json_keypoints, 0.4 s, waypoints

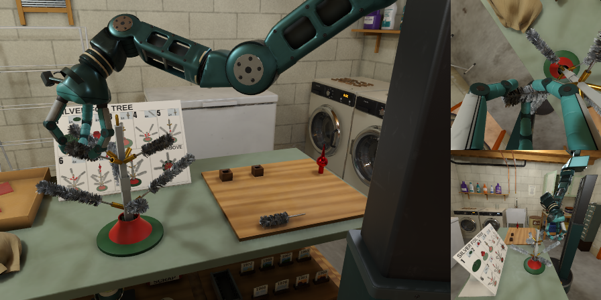R 106 596 292, -18 17 -97, 71 -66 -24, 34, tips 0 -24 150, 19 11 150, -27 15 152. Base. Camera -461 260 526, 93 8 -37, 8 -100 1
{"arm": {"points": [127.7, 575.8, 408.6, 87.0, 613.9, 298.8, 125.8, 578.0, 285.6], "thumb": [0.0, -24.3, 150.5], "index": [18.8, 10.8, 150.1], "middle": [-26.6, 15.3, 151.8]}, "base": [0.0, 0.0, 0.000]}

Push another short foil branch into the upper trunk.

{"arm": {"points": [137.1, 574.7, 402.3, 101.8, 607.8, 290.7, 130.0, 581.8, 281.1], "thumb": [-1.0, -17.1, 148.3], "index": [9.6, 15.7, 147.6], "middle": [-6.6, -1.6, 141.1]}, "base": [-0.1, 0.0, 0.000]}
